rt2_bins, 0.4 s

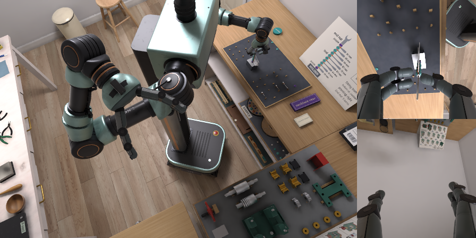R 102 -431 1647, 79 -46 -39, 52 85 5, 126, tips 0 -75 146, 12 74 147, -12 74 147. L 319 383 974, -1 14 -99, -88 -47 -6, 12, tips 0 15 130, 12 -14 130, -12 -14 131. Base. Camera 262 -595 2130, -22 37 -90, 96 26 -12

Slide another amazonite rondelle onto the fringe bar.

0 128 129 128 128 128 128 0 128 128 128 128 128 128 128 128 128 134 136 164 115 127 132 219 128 130 128 128 125 128 128 125 128 128 128 128
